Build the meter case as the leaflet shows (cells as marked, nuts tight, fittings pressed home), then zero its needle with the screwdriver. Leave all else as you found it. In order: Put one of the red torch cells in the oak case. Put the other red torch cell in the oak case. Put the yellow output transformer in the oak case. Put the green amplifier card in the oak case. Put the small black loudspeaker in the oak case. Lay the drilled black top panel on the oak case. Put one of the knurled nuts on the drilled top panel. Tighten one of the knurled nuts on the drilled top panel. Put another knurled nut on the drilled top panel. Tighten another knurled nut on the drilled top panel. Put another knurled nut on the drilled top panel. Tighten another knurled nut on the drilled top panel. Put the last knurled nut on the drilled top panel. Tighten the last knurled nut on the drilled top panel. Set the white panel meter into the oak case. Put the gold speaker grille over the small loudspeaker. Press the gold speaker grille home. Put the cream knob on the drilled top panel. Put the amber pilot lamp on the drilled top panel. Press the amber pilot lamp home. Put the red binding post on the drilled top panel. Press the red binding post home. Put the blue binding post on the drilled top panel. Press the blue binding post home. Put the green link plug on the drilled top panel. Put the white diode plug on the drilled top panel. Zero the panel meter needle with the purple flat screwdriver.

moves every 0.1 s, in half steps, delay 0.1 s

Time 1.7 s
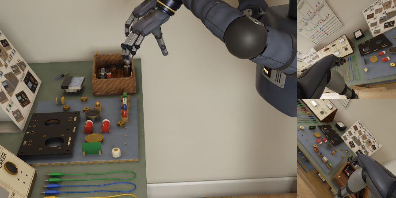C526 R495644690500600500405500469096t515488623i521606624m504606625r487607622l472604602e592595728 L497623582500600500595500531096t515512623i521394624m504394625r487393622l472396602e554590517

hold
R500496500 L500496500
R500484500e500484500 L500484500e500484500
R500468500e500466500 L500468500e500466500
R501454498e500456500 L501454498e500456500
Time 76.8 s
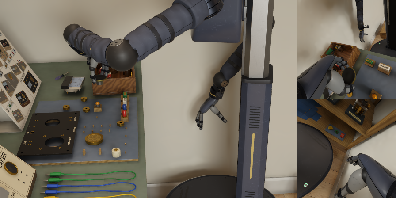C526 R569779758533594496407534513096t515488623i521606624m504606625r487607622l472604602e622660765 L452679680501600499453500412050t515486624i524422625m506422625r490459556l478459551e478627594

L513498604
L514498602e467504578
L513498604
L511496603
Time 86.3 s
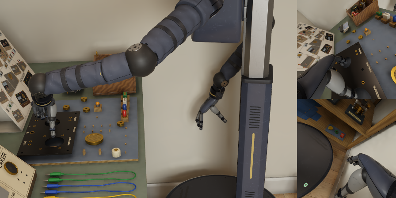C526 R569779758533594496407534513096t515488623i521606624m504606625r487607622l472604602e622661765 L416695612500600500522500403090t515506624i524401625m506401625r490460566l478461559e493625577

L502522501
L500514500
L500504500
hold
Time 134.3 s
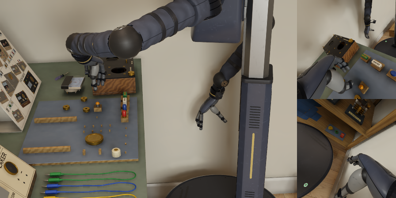C526 R569779758533594496407534513096t515488623i521606624m504606625r487607622l472604602e622661765 L450683667500600500473500404032t515476624i524430625m507430625r490459566l479461559e483614583

L475506473500462500500
L475506473500462500500
L475506473499462502500
L475506473499460502500
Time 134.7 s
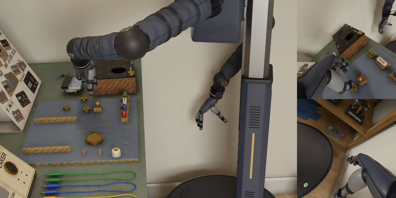C526 R569779758533594496407534513096t515488623i521606624m504606625r487607622l472604602e622661765 L444685660501600500506500400032t515476624i524430625m507430625r490459566l479461559e489613577

L476508476500462500500
L480516480502470501500
L488522486500480500500e502494497
L495516494e501498498
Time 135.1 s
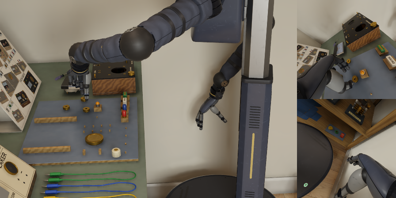C526 R569779758533594496407534513096t515488623i521606624m504606625r487607622l472604602e622661765 L440687656500600500527500404032t515476624i524430625m507430625r490459566l479461559e491612575

L496504499499498502500
L500502500
hold
hold
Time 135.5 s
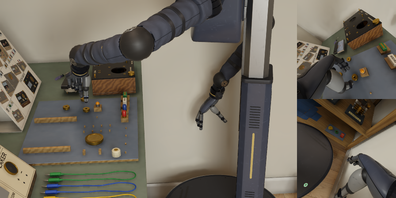C526 R569779758533594496407534513096t515488623i521606624m504606625r487607622l472604602e622661765 L439689655500600500529500404032t515476624i524430625m507430625r490459566l479461559e491612575

hold
L502520501
L502540504
L502546504
L502538501
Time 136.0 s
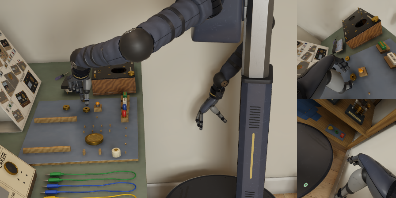C526 R569779758533594496407533513096t515488623i521606624m504606625r487607622l472604602e622661765 L440693656500600500529500404032t515476624i524430625m507430625r490459566l479461559e490614576

L501532498
L500526500
L500516500
L500506500
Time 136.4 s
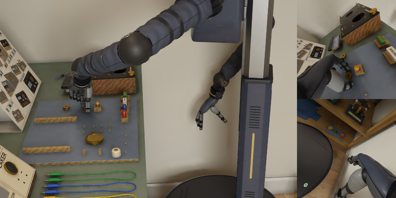C526 R569779758533594496407533513096t515488623i521606624m504606625r487607622l472604602e622661765 L440701656500600500529500404032t515476624i524430625m507430625r490459566l479461559e489617578

L500500500500498500500
hold
hold
Lt500496500i500504500m500504500
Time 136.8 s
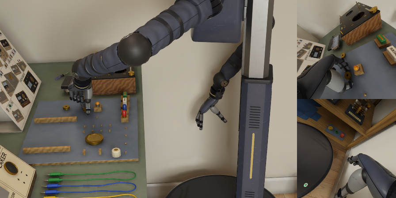C526 R569779758533594496407534513096t515488623i521606624m504606625r487607622l472604602e622661765 L440701656500600500530500404032t515476624i524430625m507430625r490459566l479461559e489617578

Lt500488500i500512500m500512500
Li500512500m500512500
Lt500498499i499502499m499502499
Lt501492497i499501498m499502497r500500498l500500499
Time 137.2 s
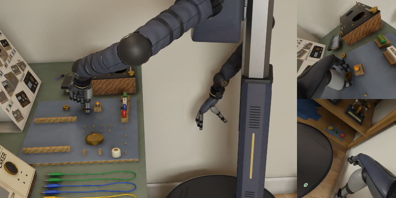C526 R569779758533594496407534513096t515488623i521606624m504606625r487607622l472604602e622661765 L440701656500600500530500404019t515471625i525438626m507437627r490459566l479461559e489617578

Lt502483494i498504497m499505496r500500497l500500497
L500496500t502481494i499507498m500508497l501500497
L501474506i499509498m500509497r500500497e501484496
L502448517t501484495r500500497l501499497e498476496
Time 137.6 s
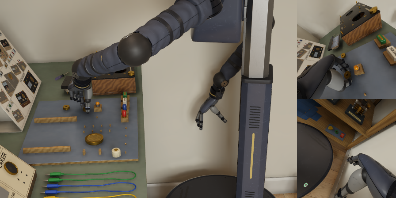C526 R569779758533594496407534513096t515488623i521606624m504606625r487607622l472604602e622660765 L440699656500600500530500405017t516468624i524437625m506436625r490459563l479461557e489616577

L505440542500498500500m499510496e489476504
L511444567500496500500r500500497e475480519
L513452584500496500500t500489497i499505498m500507497r500500497l500500498
L513460591500494500500l500500498
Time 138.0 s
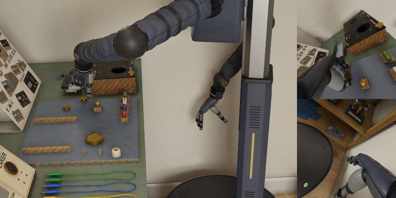C526 R569779758533594496407534513096t515488623i521606624m504606625r487607622l472604602e622660765 L441688666500600500532500405017t516469624i524438625m505436625r490459560l479460554e487613579

L511462593500494500500r500499497
L514464589500494500500m500506498l500499498
L513466581e461492550
L510472571502496501500
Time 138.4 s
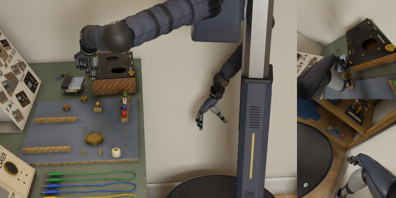C526 R569779758533594496407534513096t515488623i521606624m504606625r487607622l472604602e622660765 L444680686500600500535500406017t515469624i524438625m506436625r490459557l479460552e478612589

L508490552r499499499l500499499
L505506532500498500500
L503510512
L500504503
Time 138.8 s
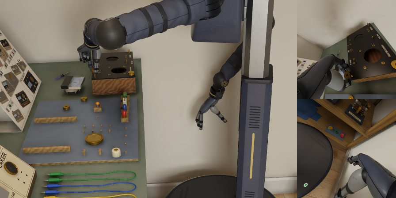C526 R569779758533594496407534513096t515488623i521606624m504606625r487607622l472604602e622661765 L445679696500600500537500407017t515469624i524438625m506436625r490458556l478458551e472612597

hold
hold
L500504503
L502508504
L502508504
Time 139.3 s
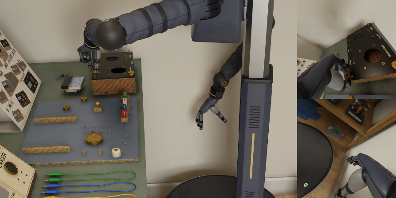C526 R569779758533594496407534513096t515488623i521606624m504606625r487607622l472604602e622661765 L446680696500600500537500407017t515469624i524438625m506436625r490458556l478458551e472613598

L502506501
L500510500
L500514500
L500514500
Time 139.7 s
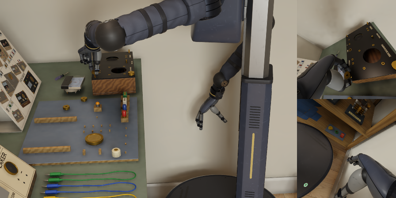C526 R569779758533594496407534513096t515488623i521606624m504606625r487607622l472604602e622661765 L446681696500600500537500407017t515469624i524438625m506436625r490458556l478458551e472613598

L500510500
L500506500
hold
hold
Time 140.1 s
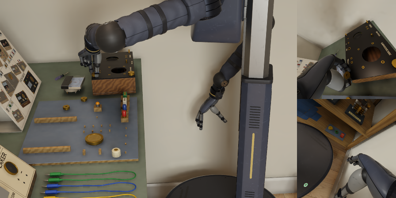C526 R569779758533594496407534513096t515488623i521606624m504606625r487607622l472604602e622661765 L446684696500600500537500407017t515469624i524438625m506436625r490458556l478458551e472615599

L500500500t501494499i499502500m500504499
Lt501500500i500501500m500501500
L500498500t500501500i500499500m500498500
Lt500503500i500497500m500497500
Lt500503500i500496500m500496500
Lt500503500i500496500m500496500
Lt500503500i500497500r500501502l500501501
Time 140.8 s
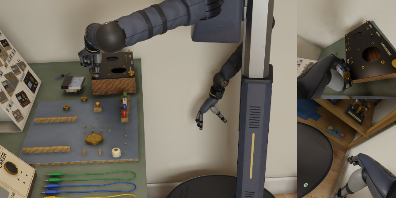C526 R569779758533594496407534513096t515488623i521606624m504606625r487607622l472604602e622661765 L446684696500600500537500407025t514473624i524434625m507432625r490458556l478458551e472615599

Li500498500r500502506l501502505
L501500498i500498500l500502504
L503498492t501501500l500500505
L507498491r500500502l500501504
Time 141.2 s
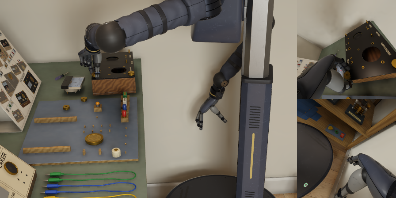C526 R569779758533594496407534513096t515488623i521606624m504606625r487607622l472604602e622661765 L446683696500600500537500407029t514475624i524431625m506430625r490460561l478460555e472615598

L517498498r500500502l501501504
L525500507
L532500505r500500502
L532500495m500503499r500500502
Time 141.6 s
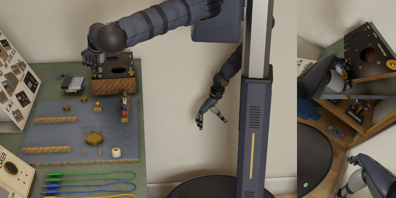C526 R569779758533594496407534513096t515488623i521606624m504606625r487607622l472604602e622661765 L449683696500600500537500407031t515476624i524431625m506428626r490460564l479461559e473615597

L525500481
L514500473
L499500472e513490477
L488500473e510486480
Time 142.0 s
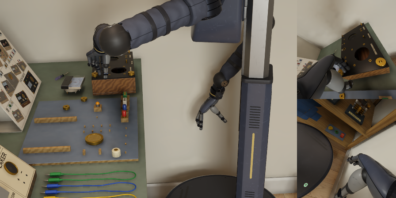C526 R569779758533594496407534513096t515488623i521606624m504606625r487607622l472604602e622661765 L454683692500600500537500407030t515476624i524431625m506430625r490460565l479461559e475615593

L478500480e505488491
L467502484500498500500
L461502485
L460504486m499494502
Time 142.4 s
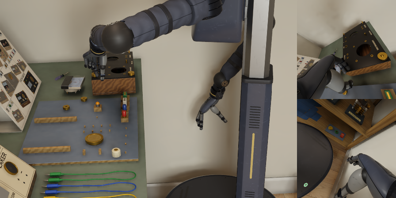C526 R570779758533594496407533513096t515488623i521606624m504606625r487607622l472604602e622660765 L450683688500600501537501407028t515476624i524431625m507435623r490460565l479461559e477613591

L465506496
L468504508i500497501m499496502
L474502520i500494501m500499500
L481502531i500491502m500501500
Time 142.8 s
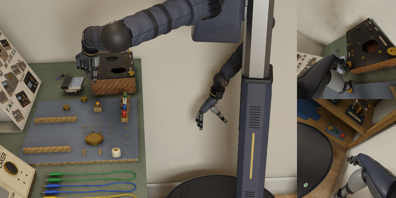C526 R569779758533594496407533513096t515488623i521606624m504606625r487607622l472604602e622660765 L443683687500600500537500407027t515476624i523438623m506429626r490460565l479461559e476612591

L496502535i501487503
L513502535i501484504
L529502531i502484503
L538502522i502490501
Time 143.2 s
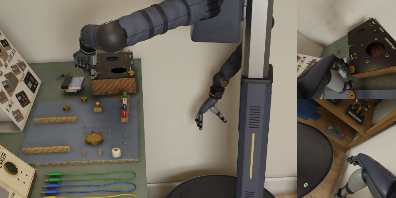C526 R569779758533594496407534513096t515488623i521606624m504606625r487607622l472604602e622660765 L442683693500600500538500407032t515476624i523427626m506430625r490460565l479461559e473613596

L533498513i501501500
L529500512i500506499
L530502503i500507499m501502499
L531500493i500505499m501503499
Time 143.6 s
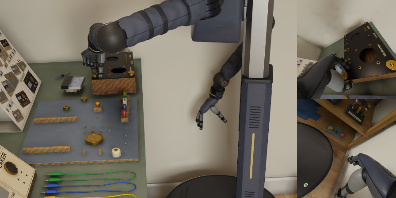C526 R569779758533594496407534513096t515488623i521606624m504606625r487607622l472604602e622660765 L449683696500600500537500407033t515476624i524427626m506428626r490460565l479461559e473615597

R500500500 L523498480e510492480
L514500473
L499500472
L488502473m500499500
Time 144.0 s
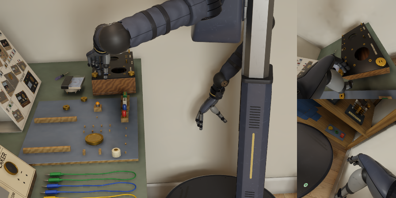C526 R569779758533594496407533513096t515488623i521606624m504606625r487607622l472604602e622661765 L454683692500600500537500407030t515476624i524430625m507431625r490460565l479461559e475614593

L476500482m499500500
L467500487
L460502486
L460504486m498494502
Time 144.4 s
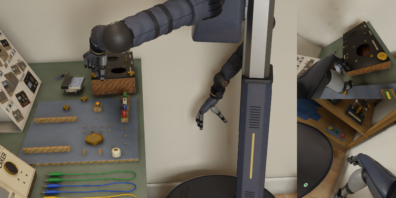C526 R570779758533594496407533513096t515488623i521606624m504606625r487607622l472604602e622661765 L450683688500600500537501407028t515476624i524430625m507435623r490460565l479461559e477613591

L465506496m499493502
R500500500 L468504508m499495502
L474502520i500494501m501500500
L479502530i500490502
